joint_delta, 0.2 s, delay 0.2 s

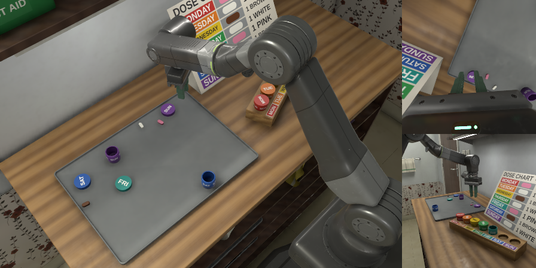R joints -10 51 58 -1 71 -19, 690 41 949, 0 -1 -100, -49 87 -1, 23. Torso joints 451. Base. Camera 45 540 1856, 44 -39 -81, -68 -74 -2

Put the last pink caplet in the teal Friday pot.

R440545441502513715500 B500500500
